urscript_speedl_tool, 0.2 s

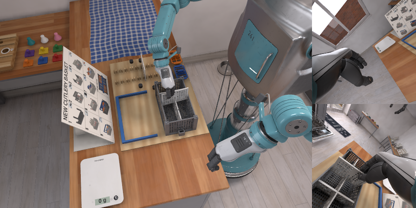R 18 858 636, 4 100 -3, 18 -4 -98, 0, tips 16 40 125, 24 52 126, 5 54 125. L 155 634 239, 0 100 0, 95 0 33, 40, tips 15 -19 124, 21 -74 125, 4 -74 125. Base. Camera 1027, -4 83 56, 100 5 0

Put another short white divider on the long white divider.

speedl(in_tool([-0.002, -0.002, 0.045, 0.00, 0.00, 0.00]), a=5) # right
rq_move(255) # right
set_thumb([0.000, 0.000, 0.000]) # right
set_index([-0.001, -0.006, -0.004]) # right
set_middle([0.000, 0.000, 0.000]) # right
speedl(in_tool([0.000, 0.000, 0.000, 0.00, 0.00, 0.00]), a=5) # left
rq_move(149) # left
set_thumb([0.000, 0.000, 0.000]) # left
set_index([0.000, 0.000, 0.000]) # left
set_middle([0.000, 0.000, 0.000]) # left
set_base([0.000, 0.000, 0.00])
